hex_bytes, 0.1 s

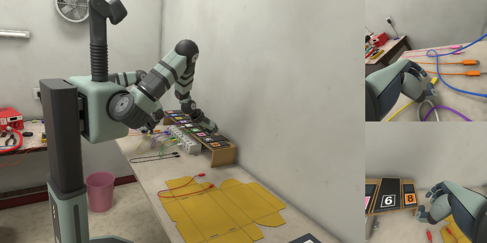R 165 446 1121, 11 87 48, 97 1 -23, 14, tips 14 21 91, 14 59 92, 6 36 62, -8 33 55. L -181 624 1473, 20 88 44, 91 0 -41, 12, tips 15 -23 90, 14 -57 92, 5 -37 62, -8 -34 55. Base. Camera 647, 3 33 94, 100 -8 0

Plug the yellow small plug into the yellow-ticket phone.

800800800800800800D388008008008008008008008008008008008008037FF80E869804732DAD800800800800800800800800800800800800800800800
